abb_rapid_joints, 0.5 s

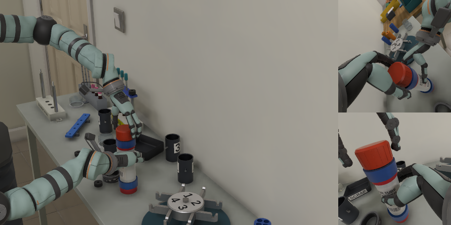R joints 8 12 -24 94 34 -34 67, 478 -39 936, 23 83 -50, 96 -27 0, 41, tips 14 12 104, 18 66 105, 5 66 105. L joints 74 33 -79 88 87 -51 22, 480 -29 1023, 0 2 -100, -45 89 2, 70, tips 13 2 105, 18 -81 106, 4 -81 105. Torso joints 386. Base. Camera 131 -1403 1712, 31 86 -41, 94 -34 -2
T_ROB_R: MoveAbsJ [8.2,12.2,-24.3,94.0,34.5,-33.8,66.8], vmax, fine, tool0;
T_ROB_R: g_MoveTo 41.2;
T_ROB_R: Set_thumb [13.9,12.2,104.3];
T_ROB_R: Set_index [18.3,66.1,105.4];
T_ROB_R: Set_middle [4.6,66.0,105.2];
T_ROB_L: MoveAbsJ [74.2,33.2,-78.9,87.7,87.1,-50.8,22.3], vmax, fine, tool0;
T_ROB_L: g_MoveTo 70.5;
T_ROB_L: Set_thumb [12.6,1.9,104.5];
T_ROB_L: Set_index [17.9,-81.2,105.7];
T_ROB_L: Set_middle [3.6,-81.1,105.0];
Set_torso [385.7];
Set_base [0.0,0.0,0.0];

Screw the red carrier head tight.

T_ROB_R: MoveAbsJ [8.3,12.1,-24.3,94.0,34.4,-34.1,66.9], vmax, fine, tool0;
T_ROB_R: g_MoveTo 26.2;
T_ROB_R: Set_thumb [16.1,55.3,87.3];
T_ROB_R: Set_index [16.9,37.7,96.5];
T_ROB_R: Set_middle [3.7,51.5,101.6];
T_ROB_L: MoveAbsJ [75.2,24.3,-79.6,93.5,67.2,-92.8,114.6], vmax, fine, tool0;
T_ROB_L: g_MoveTo 59.6;
T_ROB_L: Set_thumb [12.7,-3.3,104.5];
T_ROB_L: Set_index [17.8,-76.0,105.5];
T_ROB_L: Set_middle [3.5,-75.1,105.3];
Set_torso [384.0];
Set_base [0.2,-0.1,0.0];
